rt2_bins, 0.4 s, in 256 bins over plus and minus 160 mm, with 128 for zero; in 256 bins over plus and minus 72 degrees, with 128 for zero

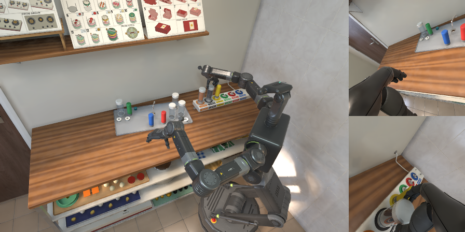R 537 -497 1016, 0 0 -100, -42 -91 0, 56, tips 14 9 124, 24 80 126, 6 81 126, -10 43 56, -22 41 51. L 511 339 1109, 0 0 -100, -100 0 0, 96, tips 15 12 123, 21 -106 124, 4 -106 125, -13 -107 122, -28 -104 102. Base. Camera 56 1009 2064, 36 -65 -68, -86 -52 4

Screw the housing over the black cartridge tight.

0 129 128 128 128 127 185 84 128 128 128 127 133 128 128 133 128 128 126 133 129 127 132 128 128 128 128 128 128 0 128 128 128 128 128 128 128 128 128 128 128 128 128 128 128 128 128 128
